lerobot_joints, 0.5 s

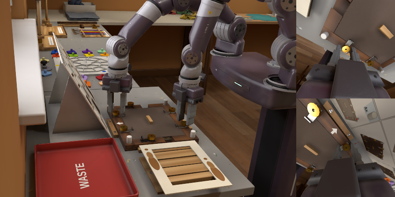R joints -16 51 20 62 0 47 -48, 548 -51 51, -1 0 -100, 90 -44 -1, 33. L joints -23 17 38 110 -1 15 48, 336 71 51, -1 0 -100, 41 -91 -1, 33. Torso joints 671. Base. Camera 804 1054 549, -30 -88 -37, -95 29 6
{"right_j1.pos": -15.7, "right_j2.pos": 50.8, "right_j3.pos": 19.8, "right_j4.pos": 62.1, "right_j5.pos": 0.4, "right_j6.pos": 47.4, "right_j7.pos": -48.4, "right_grip.pos": 35, "left_j1.pos": -23.4, "left_j2.pos": 17.1, "left_j3.pos": 38.2, "left_j4.pos": 109.8, "left_j5.pos": -0.5, "left_j6.pos": 15.3, "left_j7.pos": 48.4, "left_grip.pos": 35, "t1.pos": 670.6, "forward.pos": 0.0, "left.pos": 0.0, "turn_left.pos": 0.0}

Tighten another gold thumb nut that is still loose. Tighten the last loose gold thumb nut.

{"right_j1.pos": -15.9, "right_j2.pos": 51.1, "right_j3.pos": 20.0, "right_j4.pos": 61.8, "right_j5.pos": -0.3, "right_j6.pos": 47.1, "right_j7.pos": -115.8, "right_grip.pos": 35, "left_j1.pos": -23.4, "left_j2.pos": 17.7, "left_j3.pos": 38.1, "left_j4.pos": 109.7, "left_j5.pos": -0.3, "left_j6.pos": 14.9, "left_j7.pos": 116.3, "left_grip.pos": 35, "t1.pos": 670.6, "forward.pos": -0.1, "left.pos": 0.0, "turn_left.pos": 0.0}
